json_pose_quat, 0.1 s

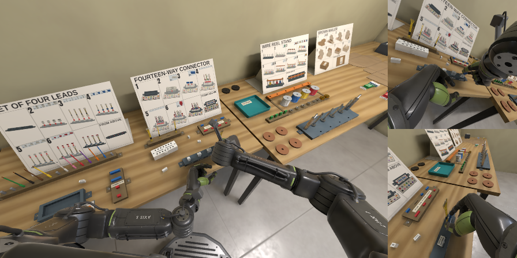R 524 -72 857, 46 34 -82, 53 -84 -5, 10, tips 16 28 124, 16 63 126, 6 44 68, -10 41 61, -21 40 55. L 386 -32 858, 57 -73 -37, -79 -62 0, 7, tips 15 -31 124, 15 -63 125, 7 -44 74, -10 -40 66, -22 -39 59. Base. Head 6 49. Camera 100 8 1427, 66 7 -75, 10 -99 0
{"right": {"position": [0.524, -0.072, 0.857], "rotation": [0.105, -0.919, -0.258, -0.279], "gripper": 0.010, "thumb": [0.016, 0.028, 0.124], "index": [0.016, 0.063, 0.126], "middle": [0.006, 0.044, 0.068], "ring": [-0.010, 0.041, 0.061], "little": [-0.021, 0.040, 0.055]}, "left": {"position": [0.386, -0.032, 0.858], "rotation": [0.247, 0.746, -0.362, 0.502], "gripper": 0.007, "thumb": [0.015, -0.031, 0.124], "index": [0.015, -0.063, 0.125], "middle": [0.007, -0.044, 0.074], "ring": [-0.010, -0.040, 0.066], "little": [-0.022, -0.039, 0.059]}, "base": [0.000, 0.000, 0.000], "head": [0.104, 0.850]}

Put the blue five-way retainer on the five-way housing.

{"right": {"position": [0.526, -0.072, 0.854], "rotation": [0.117, -0.919, -0.254, -0.276], "gripper": 0.000, "thumb": [0.016, 0.033, 0.123], "index": [0.016, 0.058, 0.125], "middle": [0.006, 0.043, 0.068]}, "left": {"little": [-0.021, -0.040, 0.059]}}
